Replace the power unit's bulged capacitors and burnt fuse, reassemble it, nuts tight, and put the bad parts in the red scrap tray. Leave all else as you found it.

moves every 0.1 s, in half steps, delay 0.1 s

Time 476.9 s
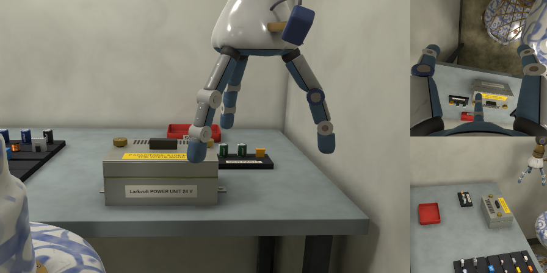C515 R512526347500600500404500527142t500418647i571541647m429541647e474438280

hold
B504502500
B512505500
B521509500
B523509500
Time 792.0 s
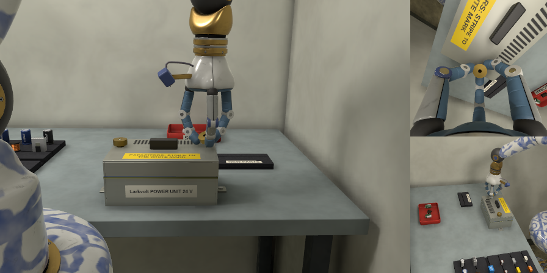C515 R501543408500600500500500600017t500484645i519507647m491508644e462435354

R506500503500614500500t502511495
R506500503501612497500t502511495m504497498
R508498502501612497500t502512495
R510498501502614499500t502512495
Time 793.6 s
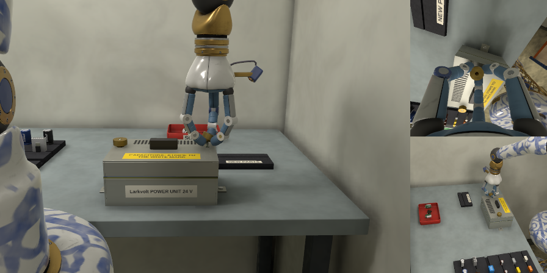C515 R502543409500600500478500403016t500482646i511509644m487508646e445440367

Rt501512494i493488494m505496497
Rt501510496i495489496m502498499
Rt501508497i495493497
R500500500500496500500t500503499i498497499m501499500
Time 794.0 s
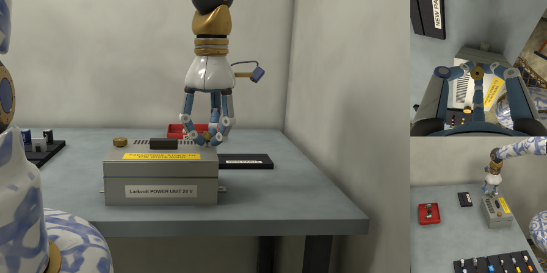C515 R502543409500600500474500404017t500481646i512509645m486508646e445441367

R500500500500486500500t500500499i499500500m499500500
R501500502500448500500t500499500i500500499
R501500502500406500500t500498499i501500499m498501499
R500498500500386500500t500498500i502501500m498501500
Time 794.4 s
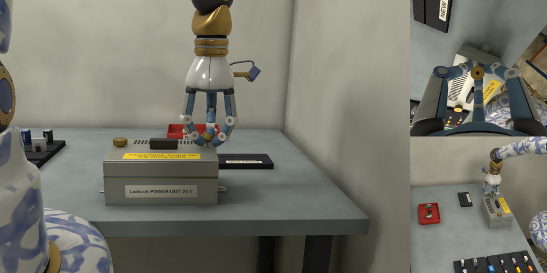C515 R502543409500600500502500400020t500480647i512511645m485508646e446440366

R499498498500382500500t500497500i503501500m497502500
R500498500500384500500
R500500500500384500500
R500500500500384500500i502501500m498501500
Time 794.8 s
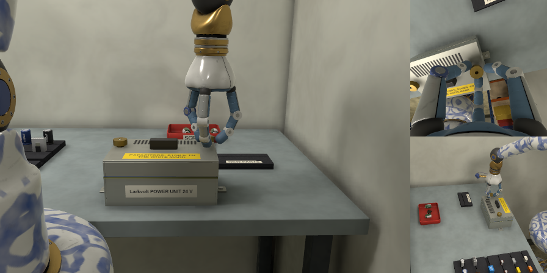C515 R502543409500600500578500438026t500476647i515511645m482510646e451438362

R502500499500384500500i502500501m498501500
R502498499498382501500
R500500500498382501500t500501499
R500500500500384500500
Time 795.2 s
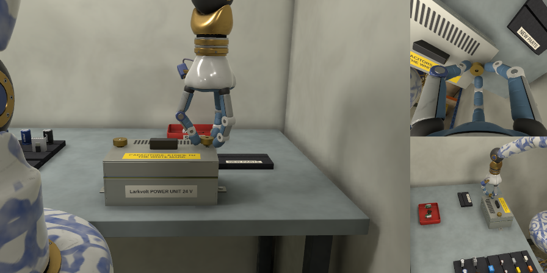C515 R502543409500600500597500522029t500475647i517512646m481511646e456436358

R500500500500384500500
R500498500500384500500
R500500500498384501500i501500500
R499500498498382501500t500500501
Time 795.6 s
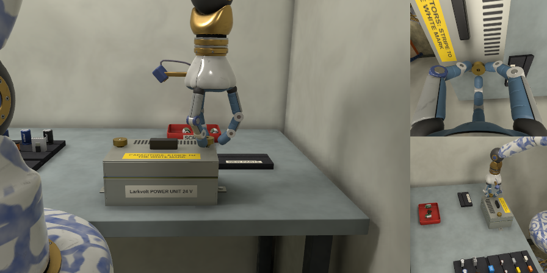C515 R502543409500600500545500589029t500477646i517513646m480511646e460436356

R499500498500382500500
R500498500500384500500
R502498499498384501500
R502500499498382501500i499497499
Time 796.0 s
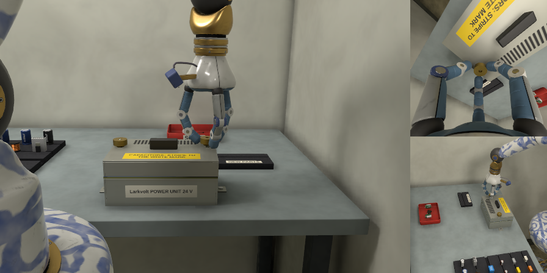C515 R502543409500600500459500591030t500477647i519513646m480511646e463435353

R502500499500382500500i498498499
R500500500500384500500i498497498
R500498500500384500500
R500500500500382500500i498498499
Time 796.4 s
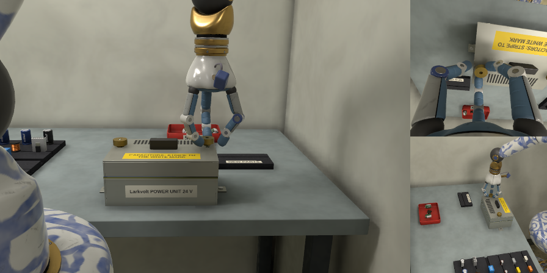C515 R502543409500600500403500525029t500477647i519512645m480511646e466435352

R500500500500392500500
R500500500500434500500i499500500
R500498500500476500500i500501501
hold
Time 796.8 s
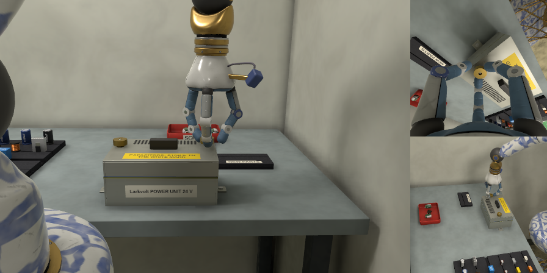C515 R502543409500600500407500463029t500477647i517511645m480511646e469435350

hold
Rt500503500i501499501m502500501
Rt500505500i498498501m503498501
R502500499500504500500t500505500m504498500
R502500499500512500500t500505500i496497501m500500499
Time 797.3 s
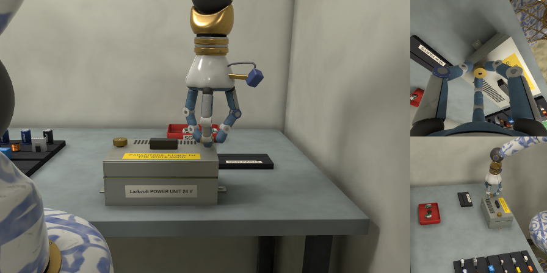C515 R502543409500600500407500463026t500480647i517511647m480511647e469435350

R502500499500548500500t500505500i496497500
R500500500500588500500t500505500i500499500
R500500500500606500500t500505500i500500499e482498512
R500500500500608500500t500505500
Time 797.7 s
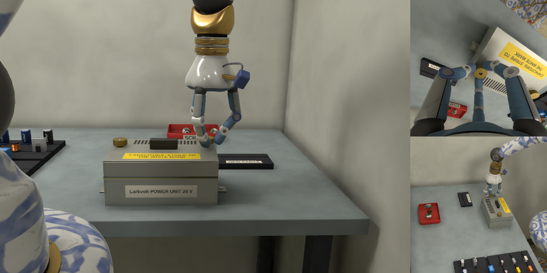C515 R502543409500600500400500508022t500486647i518508648m480512646e468435350

R498500501500610500500t500506500
R497500504502610499500t500503498i491499497m504498499
R497500504502608499500t500507495i484496493m510494496
R498500505500608500500t500512492i477493489m515491492
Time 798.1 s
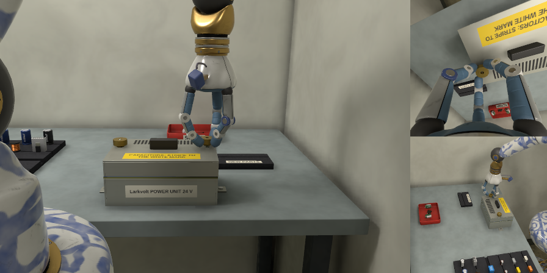C515 R502543408500600500439500579020t500488647i520506647m482511646e464435353

R501500506500610500500i477495489
R504498507502610499500t500513493i477496490m511494494
R504498507502610499500i477498490m510495495
R505498509502610499500
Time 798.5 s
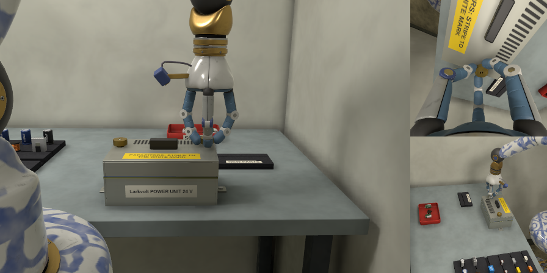C515 R501543408500600499517501599017t500488647i520503646m485508644e461435354

R507498508502610499500i477499491
R509498509502610499500
R511498508501608497500
R512498505501608497500
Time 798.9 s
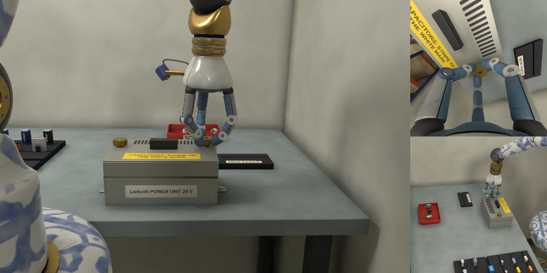C515 R500543408499600499584501554017t500486647i519503646m484506644e459436357

R514498504501610497500i480496490m512497494
R514498501501610497500
R513498499501610497500e477506515
R513498499501610497500
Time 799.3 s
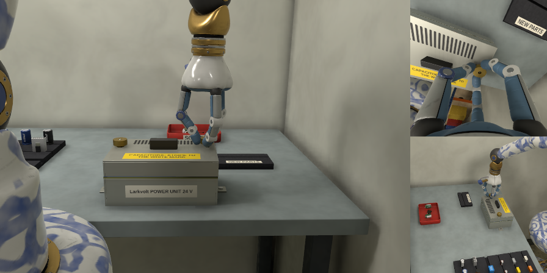C515 R500543409499600500597501475018t500485647i518503646m483505644e455436359

R514498497501610497500
R513498495499610498500i482496492m514498494
R510498494499610498500
R510498494499610498500i484495492m516500494
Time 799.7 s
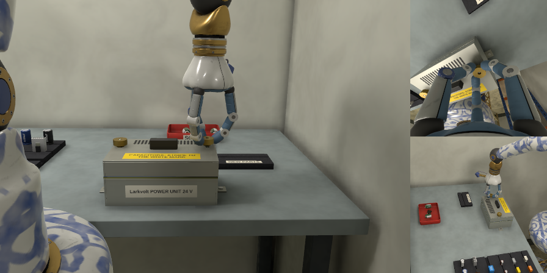C515 R501543410499600500547501412017t500486647i516504646m481504644e450438363

R509500492499610498500
R507498492499602498500
R505498493499562498500
R505498493499522498500i485493492m518500493
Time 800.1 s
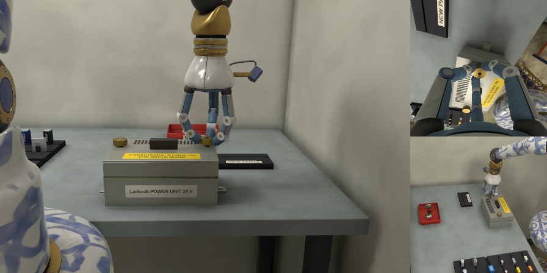C515 R502543410500600501473501404017t500487647i515505646m481504645e445440367

hold
hold
R501498497500500500500
Rt499514493i486492492m518500493
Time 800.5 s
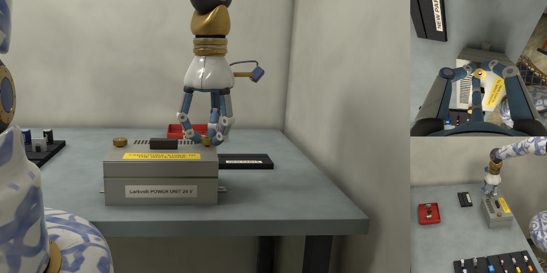C515 R502543410500600501468501405016t500487647i515505646m481505645e444441367

Rt499513493m518499492
hold
R499498498500500500500
hold
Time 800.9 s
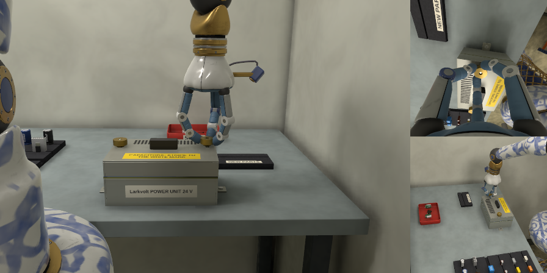C515 R501543410500600501467501405016t500488646i516503646m482506645e444441367

R501498497t499512494i483494491m517497492
hold
R500500500500500500500
Rt499512494i482496491m516495492
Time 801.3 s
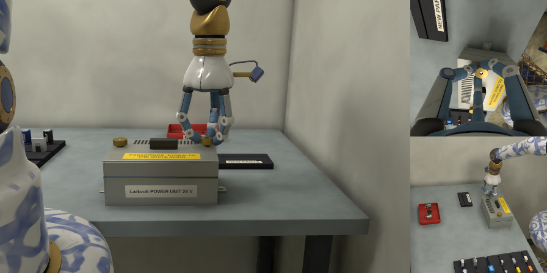C515 R501543410500600501467501406016t500489646i517503646m483508645e444441367

Rt499511494
R501498497t499510495m515494492
hold
R502498495500498500500t499506497i489498496m509497496
R503498489498496501500t500501500i499500500m501500500
R505498488497496499500t500499500i501500500m500501500
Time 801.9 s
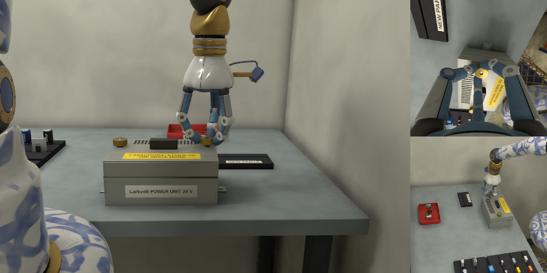C515 R501543410500600501467501405016t500488647i517503646m482508645e444441367

Rt500500499i502501500m500502500
Rt500500499i502502500m500503500
Rt500501498i503502500m500503499
R503500496t500492498i505506500m495506500
